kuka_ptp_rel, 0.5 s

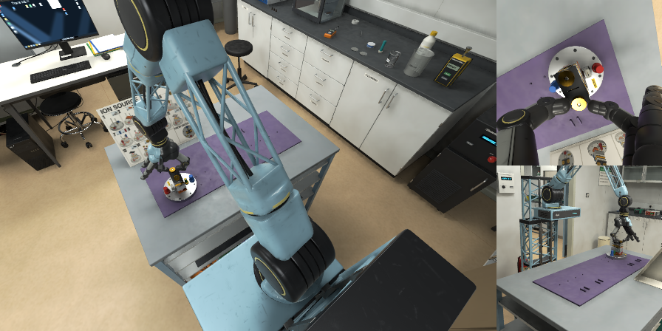R joints -4 38 5 112 -7 30 -46, 660 86 125, 0 0 -100, 50 86 0, 27, tips 0 -27 158, 30 117 163, 0 24 160, -30 122 159. Torso joints 630. Base. Camera 0 159 914, 49 -36 -80, -59 -81 0

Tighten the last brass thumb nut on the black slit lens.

PTP_REL {A1 11.31, A2 1.76, A3 14.66, A4 0.08, A5 -17.58, A6 2.51, A7 -43.00}
GRIP(27.5)
SET_index({index_x 0.0, index_y 5.2, index_z -5.0})
SET_ring({ring_x 0.0, ring_y 0.9, ring_z -0.9})
